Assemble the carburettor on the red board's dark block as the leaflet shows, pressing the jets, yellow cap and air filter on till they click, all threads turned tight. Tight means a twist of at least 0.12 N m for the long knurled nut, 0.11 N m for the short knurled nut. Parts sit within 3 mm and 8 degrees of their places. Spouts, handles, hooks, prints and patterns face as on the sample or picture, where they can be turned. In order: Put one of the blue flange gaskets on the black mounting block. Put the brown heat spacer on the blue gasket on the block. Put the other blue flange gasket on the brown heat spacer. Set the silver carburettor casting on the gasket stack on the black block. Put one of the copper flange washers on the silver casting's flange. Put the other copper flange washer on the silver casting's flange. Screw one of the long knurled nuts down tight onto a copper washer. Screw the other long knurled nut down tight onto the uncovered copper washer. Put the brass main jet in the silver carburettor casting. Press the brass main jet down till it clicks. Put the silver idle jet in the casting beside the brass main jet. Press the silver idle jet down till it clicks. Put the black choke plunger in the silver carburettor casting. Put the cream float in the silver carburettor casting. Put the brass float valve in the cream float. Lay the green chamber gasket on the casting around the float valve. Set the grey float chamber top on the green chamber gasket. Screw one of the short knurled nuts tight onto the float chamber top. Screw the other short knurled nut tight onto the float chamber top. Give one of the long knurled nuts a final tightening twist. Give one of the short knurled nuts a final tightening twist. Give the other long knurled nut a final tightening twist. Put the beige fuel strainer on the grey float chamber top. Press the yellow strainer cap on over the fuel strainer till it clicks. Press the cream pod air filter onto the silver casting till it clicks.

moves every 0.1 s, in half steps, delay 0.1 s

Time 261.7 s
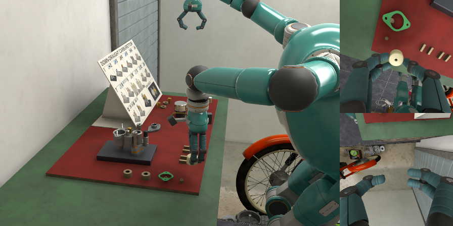C523 R528576699500600500402500518042t500470629i512529630m488529630e594546678 L520626483499600500486499599025t500522646i512477647m488482646e562555422

L451430529500512500500t500499499i500503499m500499500
L424460542500518500500m500499500
L411484550500522498500
L407496554500522500500t500496499i500505499m500501500
L407500554498522502500t500495499
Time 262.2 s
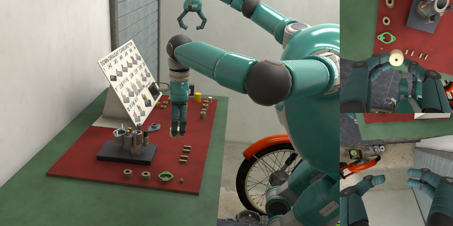C523 R528576699500600500402500518042t500470629i512529630m488529630e594546678 L505610491500600500499500600026t500523645i512477647m488481646e549556431

L407500552498522502500
L407500552500520502500
L407502552500520502500
L407502552498522502500t500498500
L411504552498522502500i500504499m500499500
